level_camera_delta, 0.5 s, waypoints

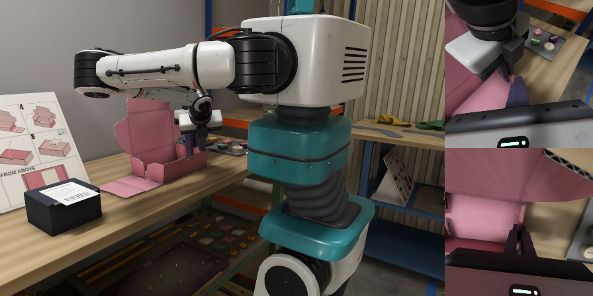R -105 328 1111, -1 100 1, 56 0 83, 9. L -66 283 1074, -2 72 70, 98 -11 14, 0. Base. Camera 361, 0 26 97, 100 -1 0

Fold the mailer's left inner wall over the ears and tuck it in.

R501515501499500498491 L481483478487494497500
